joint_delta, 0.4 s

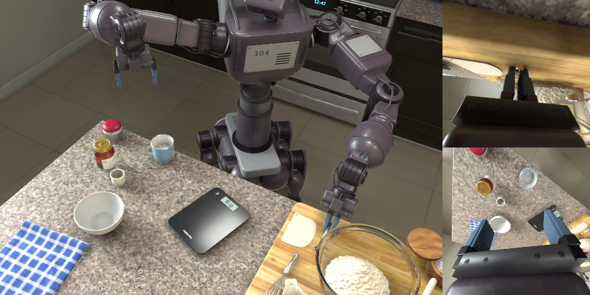R joints -57 100 93 110 -66 109 -156, 396 -497 1268, 0 0 -100, 0 100 0, 94. L joints 85 32 -70 61 -101 47 3, 826 12 971, 45 -42 -79, 69 73 0, 9. Torso joints 217. Camera 1520 -473 2044, -70 15 -70, 20 98 1

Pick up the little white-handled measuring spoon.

L477572495625475500551498
